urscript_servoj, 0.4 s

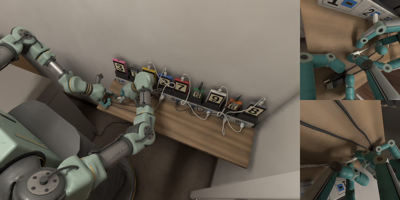R joints 47 9 -53 60 107 -100 -53, 491 26 815, -28 52 -81, -38 71 59, 31, tips 0 28 102, 18 10 146, -18 11 146. L joints 74 33 -129 111 7 -43 -78, 465 69 815, 47 -49 -73, 50 -53 68, 10, tips 0 1 147, 16 -10 108, -17 -10 109. Torso joints 448. Base. Camera 197 -426 1705, 36 31 -88, 58 -81 -5
servoj([0.8257, 0.1556, -0.9291, 1.0409, 1.8729, -1.7455, -0.9284]) # right
rq_move(200) # right
set_thumb([0.000, 0.028, 0.102]) # right
set_index([0.018, 0.010, 0.146]) # right
set_middle([-0.018, 0.011, 0.146]) # right
servoj([1.2954, 0.5842, -2.2542, 1.9315, 0.1168, -0.7438, -1.3529]) # left
rq_move(237) # left
set_thumb([0.000, 0.001, 0.147]) # left
set_index([0.016, -0.010, 0.108]) # left
set_middle([-0.017, -0.010, 0.109]) # left
set_torso([0.448])
set_base([0.000, 0.000, 0.0000])

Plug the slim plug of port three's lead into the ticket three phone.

servoj([0.8259, 0.1547, -0.9288, 1.0383, 1.8728, -1.7456, -0.9299]) # right
rq_move(204) # right
set_index([0.015, 0.009, 0.147]) # right
set_middle([-0.015, 0.009, 0.147]) # right
servoj([1.2929, 0.5832, -2.2538, 1.9280, 0.1159, -0.7425, -1.3533]) # left
set_thumb([0.000, 0.000, 0.147]) # left
set_index([0.016, -0.010, 0.109]) # left
set_middle([-0.017, -0.010, 0.108]) # left
set_base([0.000, 0.000, 0.0003])
